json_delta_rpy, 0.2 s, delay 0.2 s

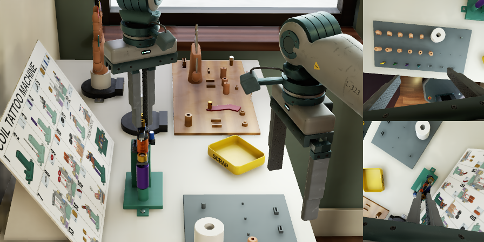R 719 -87 172, 0 0 -100, 98 20 0, 12. L 527 196 178, 0 0 -100, 0 -100 0, 128. Base. Camera 914 925 767, -23 -83 -50, -97 25 1

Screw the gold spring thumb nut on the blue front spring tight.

{"right": {"position": {"x": 0.2, "y": 0.3, "z": -0.1}, "rotation": {"roll": 0.0, "pitch": 0.0, "yaw": -21.2}, "grip": 0.08}}
